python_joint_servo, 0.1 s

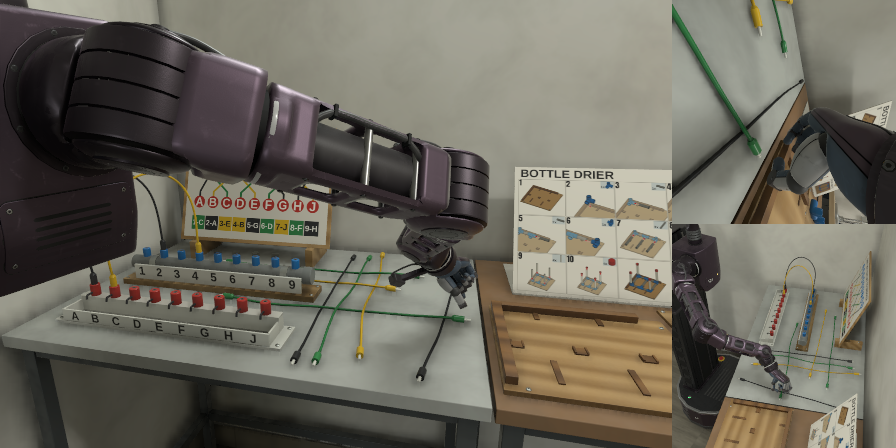R joints 68 39 -99 67 24 -45 41, 635 -299 42, 14 -54 -83, 97 26 0, 12, tips 15 22 91, 14 57 92, 6 37 62, -8 34 56, -18 33 50. Torso joints 713. Base. Camera -160 -460 420, 84 47 -27, 49 -87 -1
arm.servo_j([1.190, 0.678, -1.736, 1.172, 0.427, -0.788, 0.723])
arm.gripper.move(0.012)
arm.move_thumb(0.015, 0.022, 0.091)
arm.move_index(0.014, 0.057, 0.092)
arm.move_middle(0.006, 0.037, 0.062)
arm.move_ring(-0.008, 0.034, 0.056)
arm.move_little(-0.018, 0.033, 0.050)
torso.move(0.713)
base.move(0.000, 0.000, 0.000)

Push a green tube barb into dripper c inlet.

arm.servo_j([1.175, 0.668, -1.736, 1.159, 0.407, -0.780, 0.735])
arm.move_middle(0.006, 0.036, 0.062)
arm.move_ring(-0.008, 0.034, 0.055)
